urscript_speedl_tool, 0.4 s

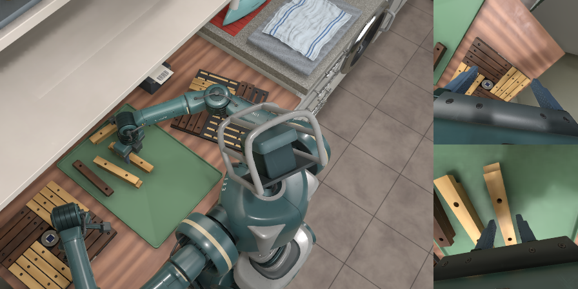R -208 1510 843, -1 100 0, 55 0 83, 42. L -299 1342 453, 0 100 0, -18 0 -98, 110. Base. Camera 2399, 5 86 51, 100 -6 0

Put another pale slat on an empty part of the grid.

speedl(in_tool([0.001, 0.000, 0.000, 0.00, 0.00, 0.00]), a=5) # right
rq_move(255) # right
speedl(in_tool([0.000, 0.000, 0.000, 0.00, 0.00, 0.00]), a=5) # left
rq_move(0) # left
set_base([0.000, 0.000, 0.000])
